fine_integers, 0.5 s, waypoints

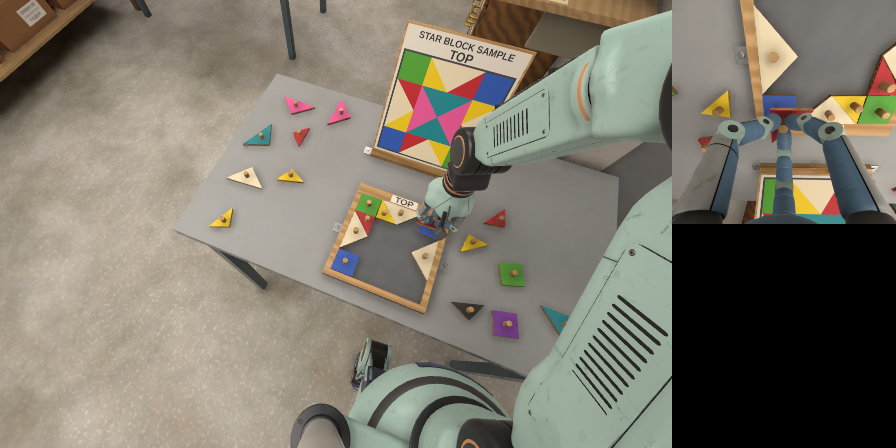R 372 120 83, 0 -2 -100, 52 85 -2, 7, tips 0 -13 146, 9 5 146, -10 6 146. Base. Head 21 67. Camera 26 231 714, 37 14 -92, 36 -93 0
37230,11962,8268,8475,30225,-256,683,0,-1252,14611,877,510,14607,-991,600,14579,0,0,0,3656,11665

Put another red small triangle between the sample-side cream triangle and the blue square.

36982,15568,4880,8482,30253,-144,0,0,-313,14153,-295,-249,13838,292,-118,13832,1,-2,0,3656,11665
